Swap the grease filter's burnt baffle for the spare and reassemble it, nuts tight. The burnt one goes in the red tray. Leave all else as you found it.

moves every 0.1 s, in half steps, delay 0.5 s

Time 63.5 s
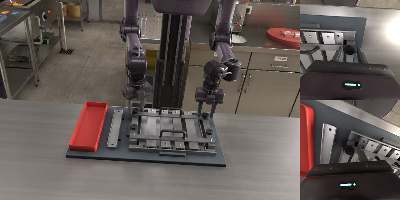C532 R497673503501600500595499532044e484616592 L572674501500600500599500483044e594615579

R500498503500500500500
hold
hold
L499500502
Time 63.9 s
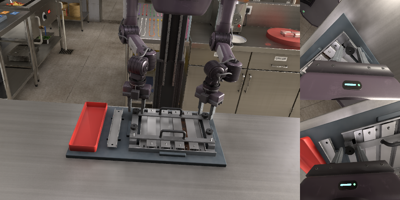C532 R497673502500600500598500481044e483616587 L572674501500600500570500429044e593615577

R500500500 L499500502
hold
hold
hold
R500498500500500500460e505500488 L500498503500500500460
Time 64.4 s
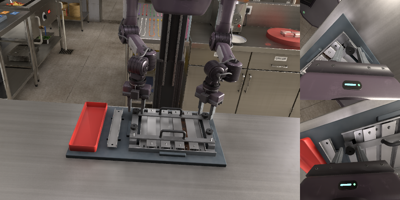C532 R497673503500600500598500480044e483616587 L572674501500600500570500429044e593615577

R500498500500500500460e504500485 L502498501500500500460
R502498501500500500460e503500490 L500498500500500500460
L500498500500500500460
hold
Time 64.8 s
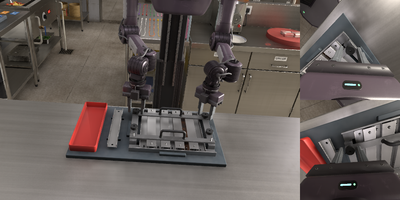C532 R497674502500600500598500481044e483616587 L572674501500600500570500429044e593615577

R499500502500500500466
hold
hold
R502500501500474500500 L502498501499474502500
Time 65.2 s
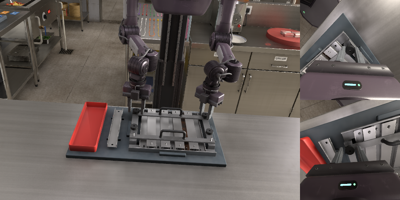C532 R497674502500600500598500481044e484616586 L572674501500600500570500429029e593615577

R500500500500430500500 L502498501499430502500
R499500502498398499500 L500498503500398500500
R499500502498388499500 L500498503500388500500
R499498502500388500500 L500498503500388500500
R499498502500388500500 L500498503500388500500
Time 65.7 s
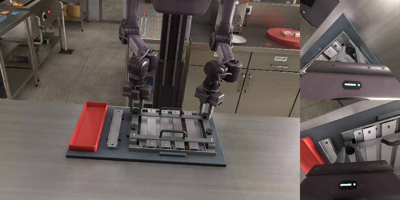C532 R497674502500600500598500480028e484616585 L572674501500600500570500429028e593615576

R499498502500388500500 L499498502500388500500
R499498502500388500500 L499498502500388500500
R500498500500388500500 L499498502500390500500
R500498500500390500500 L499498502500390500500
